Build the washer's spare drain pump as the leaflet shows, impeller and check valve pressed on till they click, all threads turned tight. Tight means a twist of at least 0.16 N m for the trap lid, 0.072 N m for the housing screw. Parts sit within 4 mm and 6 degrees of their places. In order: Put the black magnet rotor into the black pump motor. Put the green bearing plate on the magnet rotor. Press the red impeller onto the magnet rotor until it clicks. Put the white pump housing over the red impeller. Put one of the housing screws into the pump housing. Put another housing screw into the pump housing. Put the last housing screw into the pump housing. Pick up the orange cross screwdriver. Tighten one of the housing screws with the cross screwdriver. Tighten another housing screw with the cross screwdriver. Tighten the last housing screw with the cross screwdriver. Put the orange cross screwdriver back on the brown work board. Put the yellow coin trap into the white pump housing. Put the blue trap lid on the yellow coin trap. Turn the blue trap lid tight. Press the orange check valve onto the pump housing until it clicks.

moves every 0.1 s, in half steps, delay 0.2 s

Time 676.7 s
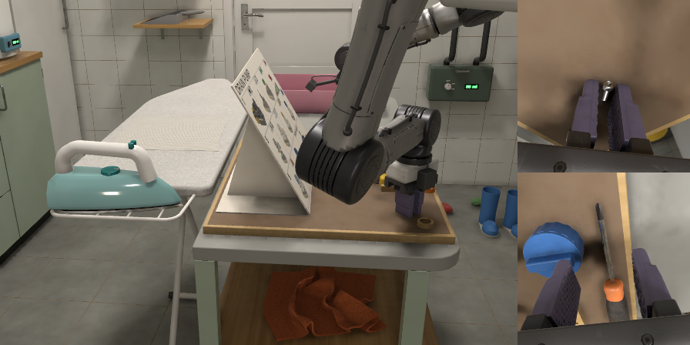C522 R556610611500600500510500600050e624527585 L573623506500600500584500555016e528569438

L500488500
L500476500
L498472499
L498474499
L498484499
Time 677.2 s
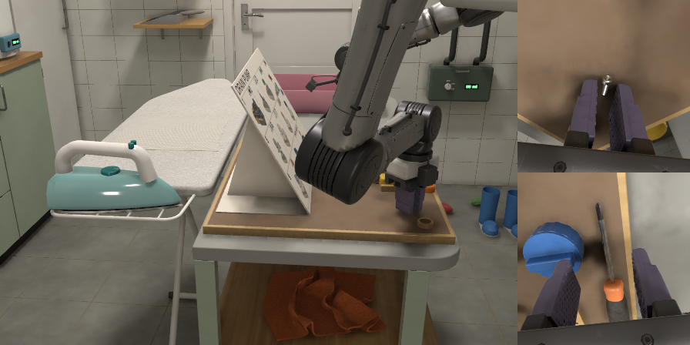C522 R556610611500600500510500600050e624527585 L573621506500600500584500555016e528569438

hold
hold
hold
L502496501491500495516
L502490501479500487500
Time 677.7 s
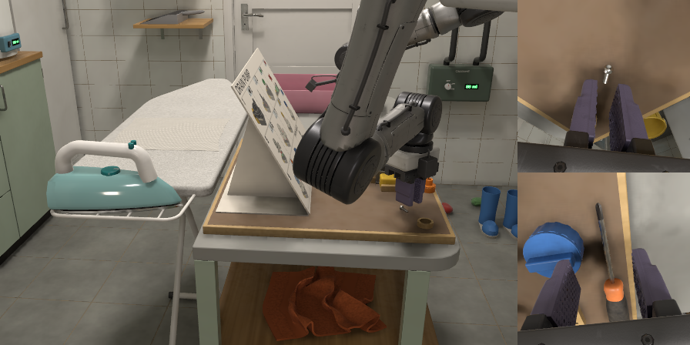C522 R556610611500600500510500600050e624527585 L573617506500600500584500555016e527569438

L499482504465500478500
L496474505451500470500
L498470506443500463500e497488562
L498468506441500460500e476478574
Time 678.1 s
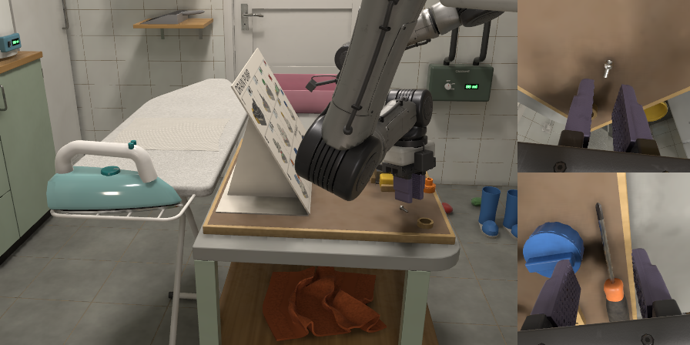C522 R556610611500600500510500600050e624527585 L573614506512597481584501555030e528569444

L496476505450500467500e471474571
L497488503460500475500e476476555
L499500502476500484500e485482535
L499508502490500493500
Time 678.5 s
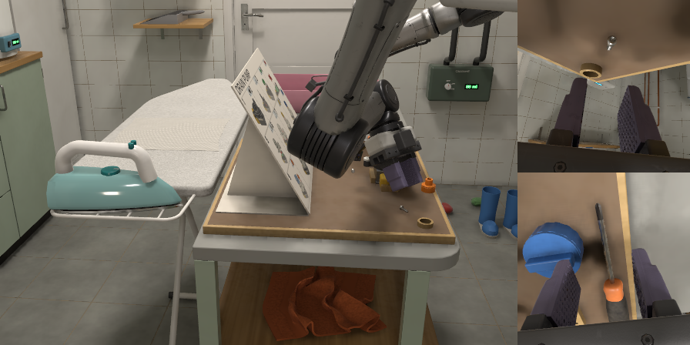C522 R556610612500600500510500600050e624527585 L572609507535576446584500555032e523564459

L500508500e496496507
L501504498498498499500
hold
L500500500500500500500
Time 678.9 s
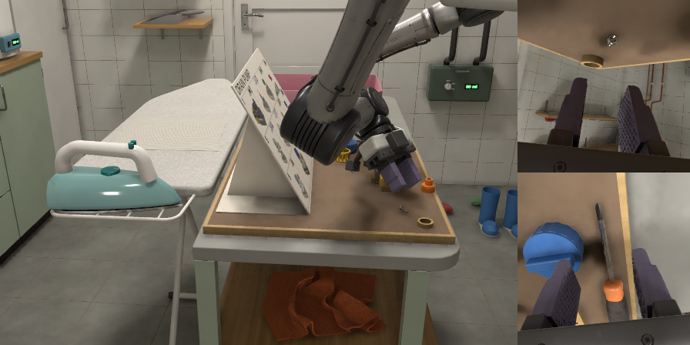C522 R556610612500600500510500600050e624527585 L572610507539570440584500555032e523562461

L500500500500500500485
L500508500
L500516500e491494508
L501526498e488490513
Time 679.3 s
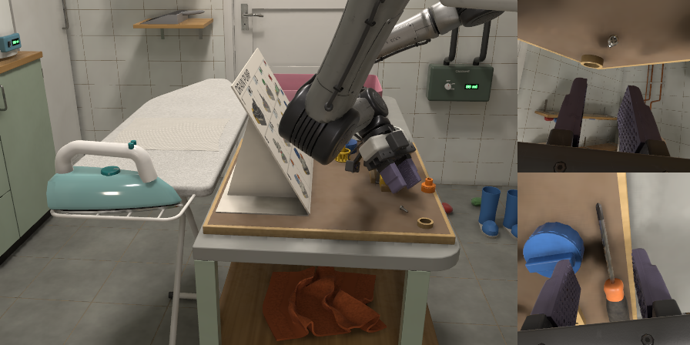C522 R556610611500600500510500600050e624527585 L572610507540569440583500555032e523562461

L498534499e497494510
L500534500502498501500
L502530501
L500520500
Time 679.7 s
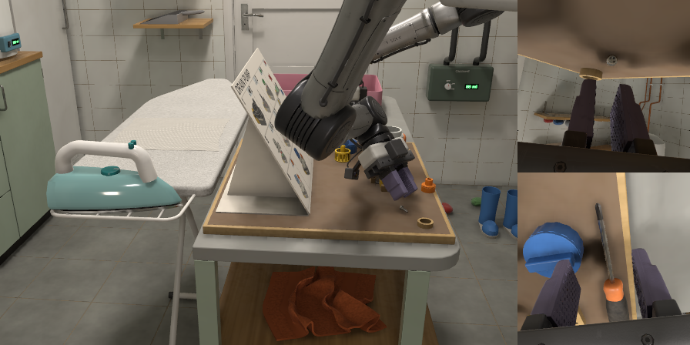C522 R556610612500600500510500600050e624527585 L572616507540569440583500555017e522561463

L499512502
L500506500
hold
L501502498500500500483
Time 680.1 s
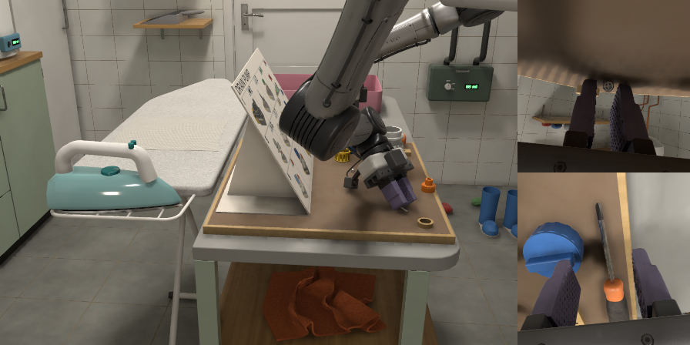C522 R556610612500600500510500600050e624527585 L572620507540570441583500556017e523562464

hold
hold
hold
hold
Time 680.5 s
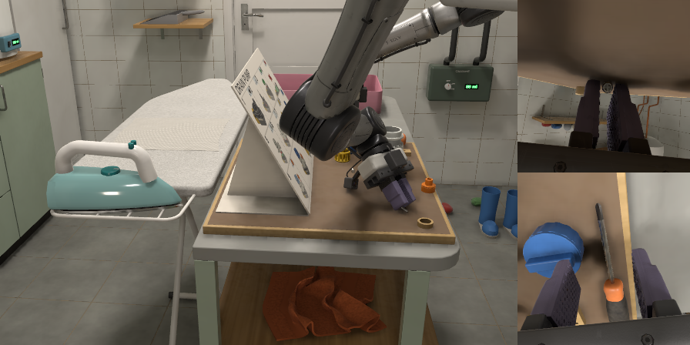C522 R556610612500600500510500600050e624527585 L572620507540570441583500556008e523562463

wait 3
L498492499
L500480500503502503500
L501466509514506509500
L503460516527510515500
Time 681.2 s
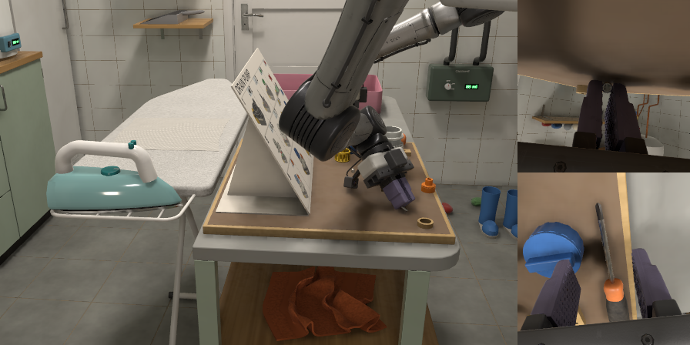C522 R556610611500600500510500600050e624527585 L572618507539571441583500555008e522561463

L503464524543514524500
L506470533555518530500
L509476543564522531500
L512482548568522530500
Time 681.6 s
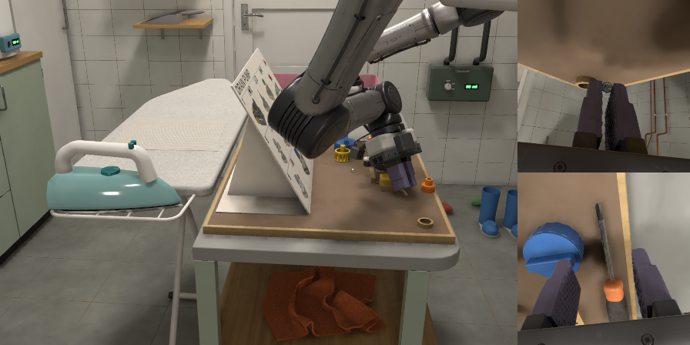C522 R556610611500600500510500600050e624527585 L573611512520590462589500546008e517560463

L513490552569522526500
L516494555570522524500e492492512
L517490558571522521500
L518486556570522518500
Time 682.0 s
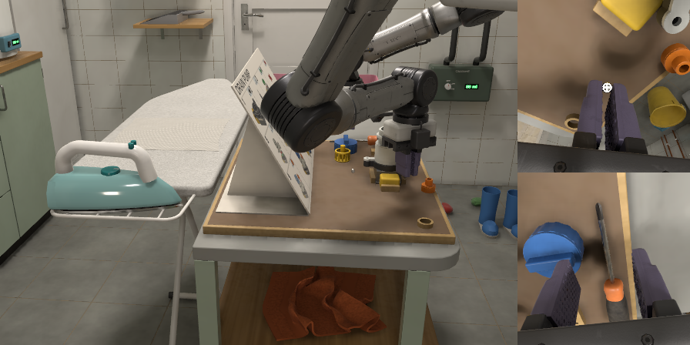C522 R556610611500600500510500600050e624527585 L576608523497599511595500531008e515558465

L512492548558518514500
L506498542545514510500
L498506531526508504500
L496510518512504502500
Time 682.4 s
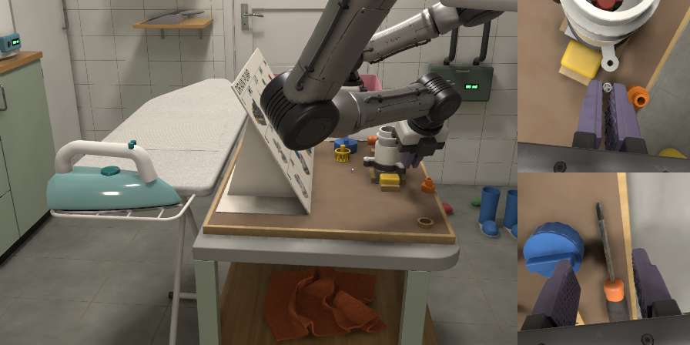C522 R556610611500600500510500600050e624527585 L578606534491585553599500517008e515558465

L496508507
Le498496506
hold
L499500502
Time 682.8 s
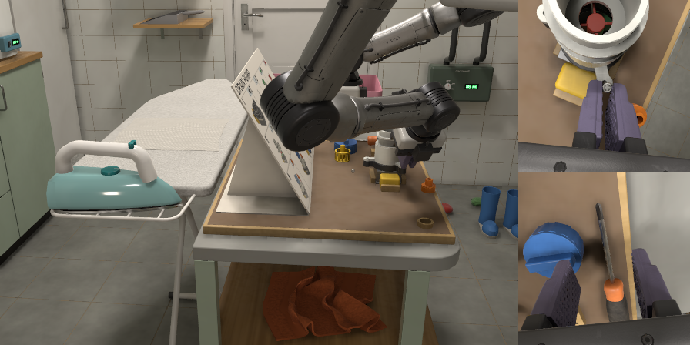C522 R556610611500600500510500600050e624527585 L578607536491582557599500515008e515557465

hold
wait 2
L501502503500498500500
L501506503
L502510501
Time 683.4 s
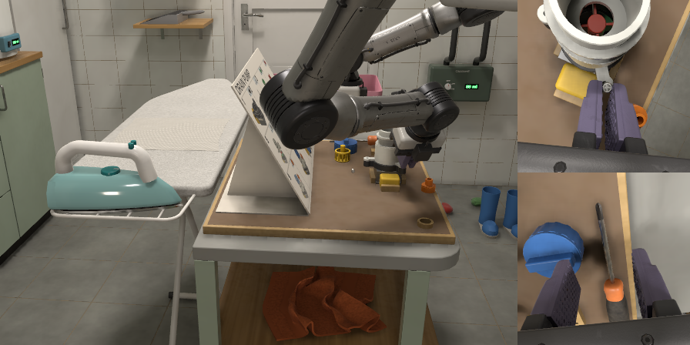C522 R556610611500600500510500600050e624527585 L578607537491582557599500515008e515557466

L500512500
L500512500
L500510500
hold
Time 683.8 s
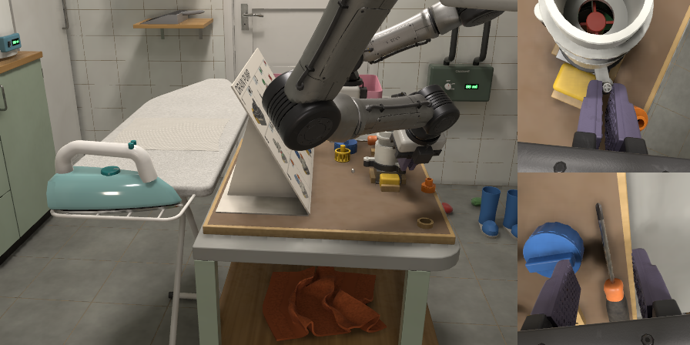C522 R556610611500600500510500600050e624527585 L578609537491582557599500516008e516558465

hold
L500500500500500500510
L500500500500500500509
hold
hold
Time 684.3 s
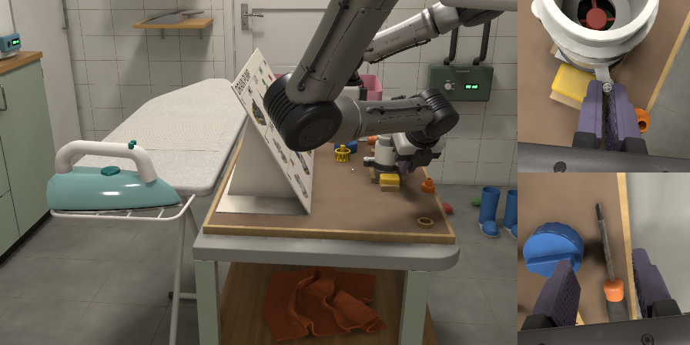C522 R556610612500600500510500600050e624527585 L578611537491582557599500516008e516558465

hold
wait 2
L501496498
L501490496500500500515
L502476492
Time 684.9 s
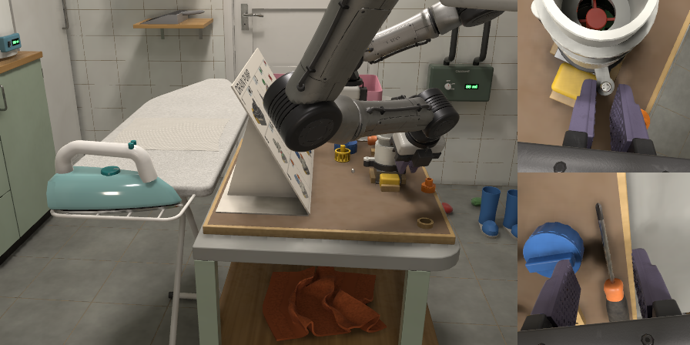C522 R556610612500600500510500600050e624527585 L578610537491582557599500516017e516558465

L504462487
L504458487e489494503
L506466489e492494506
L504480495
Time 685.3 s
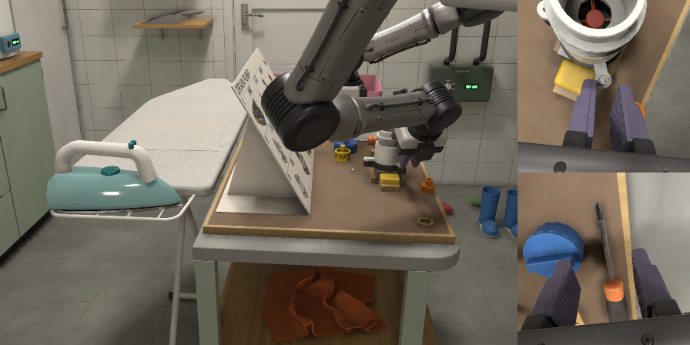C522 R556610611500600500510500600050e624527585 L579604535491582557599500516023e514557465

L501492496
hold
L500500500
hold
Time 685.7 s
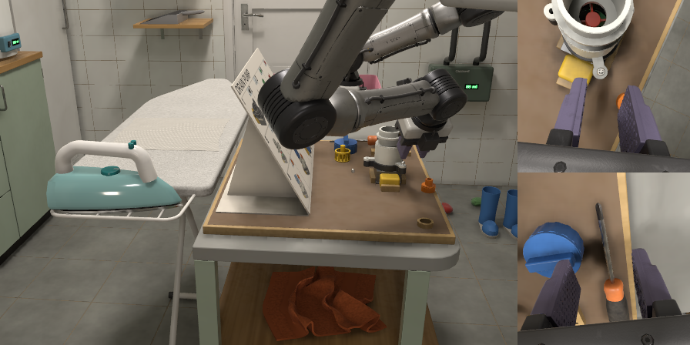C522 R556610611500600500510500600050e624527585 L579601534491582557599500516032e514557465

hold
L488488505496502499508
L472472508490506499500
L446452516482510498500
L429442524475512498500e434444529
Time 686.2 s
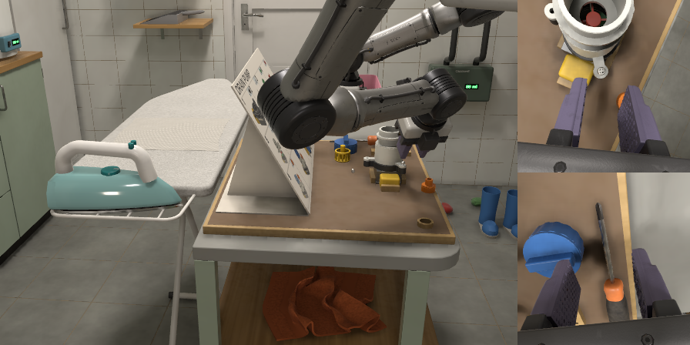C522 R556610611500600500510500600050e624527585 L579600534491582556599500516032e513557465

L420448541473514498500
L418462560471516499500
L421482576469516498500
L427500584469516498500
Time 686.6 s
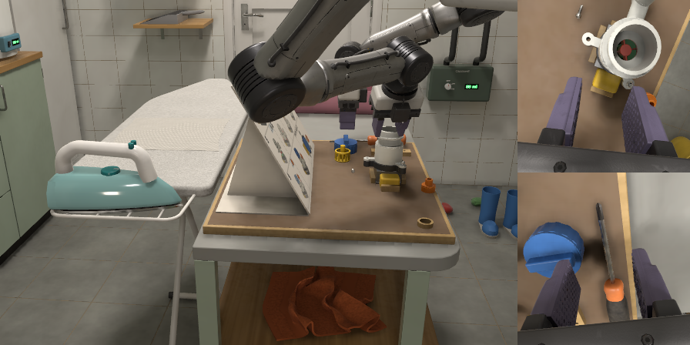C522 R556610612500600500510500600050e624527585 L562588541497591540600500505040e498543473

L446528577470516501500
L472552562472516503500
L501578542472514503500
L519592527474514502500e576510552
